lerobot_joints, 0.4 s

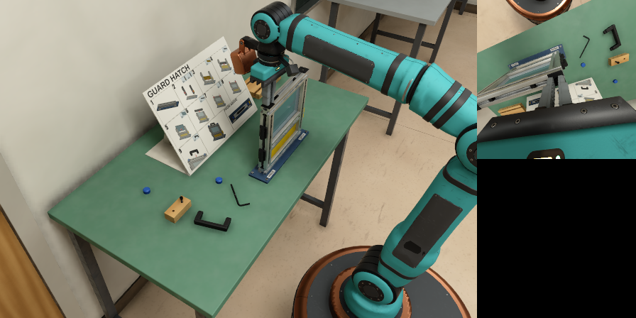R joints 4 -14 100 0 94 1, 505 -29 288, 0 0 -100, 9 100 0, 9. Camera 17 824 977, 41 -60 -68, -82 -57 0
{"j1.pos": 3.8, "j2.pos": -13.9, "j3.pos": 99.8, "j4.pos": 0.1, "j5.pos": 94.2, "j6.pos": 1.4, "grip.pos": 8}

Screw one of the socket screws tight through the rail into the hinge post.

{"j1.pos": 3.8, "j2.pos": -14.0, "j3.pos": 100.3, "j4.pos": 0.1, "j5.pos": 93.6, "j6.pos": 60.7, "grip.pos": 0}
